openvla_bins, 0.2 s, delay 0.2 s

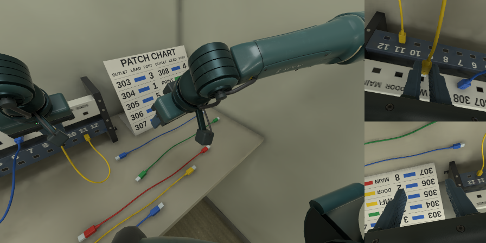R -41 -10 400, -41 30 86, -75 42 -51, 61. L -334 24 400, -34 40 85, -77 40 -50, 13. Base. Head -17 39. Camera 445, 0 -78 -63

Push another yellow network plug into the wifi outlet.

128 128 128 128 128 128 141 126 125 132 128 128 128 16 128 128 128 128 128
